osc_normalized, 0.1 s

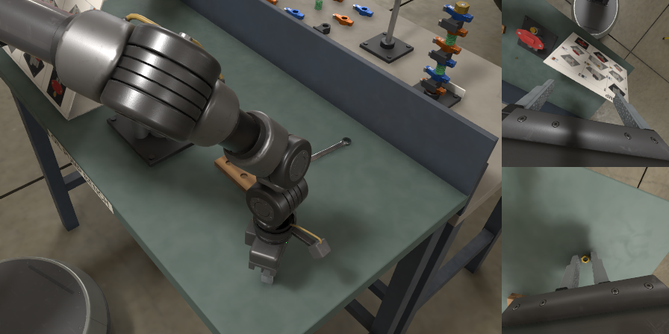R 206 -723 13, 0 0 -100, -98 -18 0, 22. L 457 -8 447, 0 0 -100, 0 100 0, 110. Base. Camera -260 -934 803, 61 34 -72, 50 -86 2

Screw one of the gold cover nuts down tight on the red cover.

[0.002, -0.002, 0.001, 0.004, 0.003, 0.004, 1.00, 0.000, 0.000, 0.000, 0.000, 0.000, 0.000, -1.00, 0.000, 0.000, 0.000]
